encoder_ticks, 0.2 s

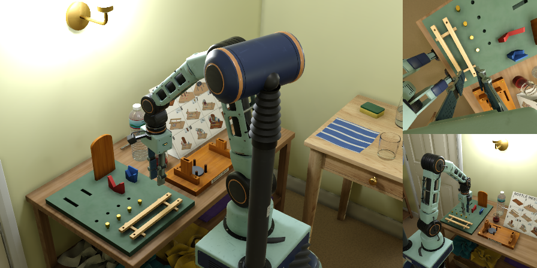R joints 12 10 11 125 -1 44 -79, 405 -13 929, 2 2 -100, 98 -21 2, 32. Torso joints 309. Base. Camera -569 975 1964, 53 -66 -53, -78 -62 0
2188,2165,2167,3468,2033,2546,1152,32,309,0,0,2048

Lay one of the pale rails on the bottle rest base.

2146,2182,2201,3460,2016,2553,1147,32,309,0,0,2048
